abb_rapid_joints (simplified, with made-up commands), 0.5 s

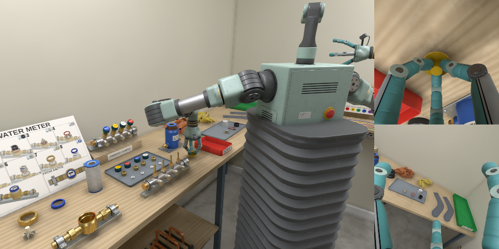R joints -3 62 75 119 -86 96 -127, 304 -420 543, 76 65 -7, 65 -76 -1, 142, tips 0 -82 147, 71 41 147, -71 41 147. L joints 42 66 -64 121 -146 101 136, 358 337 39, 0 0 -100, -42 91 0, 14, tips 0 14 145, 13 -7 146, -13 -8 145. Torso joints 473. Base. Camera -705 642 575, 92 -24 -33, -25 -97 0
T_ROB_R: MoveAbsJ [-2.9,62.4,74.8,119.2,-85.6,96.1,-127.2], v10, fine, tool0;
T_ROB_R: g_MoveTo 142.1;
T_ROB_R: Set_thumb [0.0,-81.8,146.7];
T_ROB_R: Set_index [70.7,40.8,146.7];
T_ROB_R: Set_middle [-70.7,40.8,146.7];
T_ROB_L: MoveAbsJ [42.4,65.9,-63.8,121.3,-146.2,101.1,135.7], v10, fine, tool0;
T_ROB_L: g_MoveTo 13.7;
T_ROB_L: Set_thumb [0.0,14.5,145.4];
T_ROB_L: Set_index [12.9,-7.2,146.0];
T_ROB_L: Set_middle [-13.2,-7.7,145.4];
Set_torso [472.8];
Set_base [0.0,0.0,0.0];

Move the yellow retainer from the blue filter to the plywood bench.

T_ROB_L: MoveAbsJ [41.6,65.4,-64.1,120.4,-146.6,100.0,135.4], v20, fine, tool0;
T_ROB_L: g_MoveTo 0.0;
T_ROB_L: Set_thumb [0.0,11.5,143.9];
T_ROB_L: Set_index [7.4,-4.7,143.5];
T_ROB_L: Set_middle [-8.7,-5.2,143.4];
Set_base [0.2,0.1,0.0];
